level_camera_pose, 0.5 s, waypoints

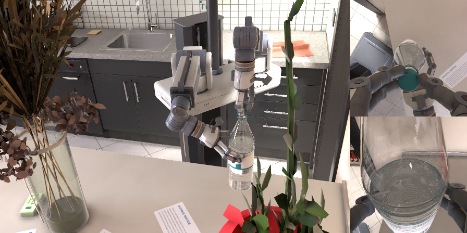R 160 753 984, 86 49 -16, -18 0 -98, 77, tips 0 -48 146, 12 46 146, -12 46 147. L 175 591 982, 0 100 0, -49 0 -87, 20, tips 0 21 145, 12 -13 146, -12 -20 146. Camera 918, -5 52 85, 100 9 0
R540688496586549484482500402077t500500500i500500500m500500500 L544648495500600500451500413020t500500500i500500500m500500500

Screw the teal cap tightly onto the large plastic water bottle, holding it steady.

R540688496586548484482500402063t500521498i500483498m500483499 L543649495500600499452499412006t500483493i500512495m500517494
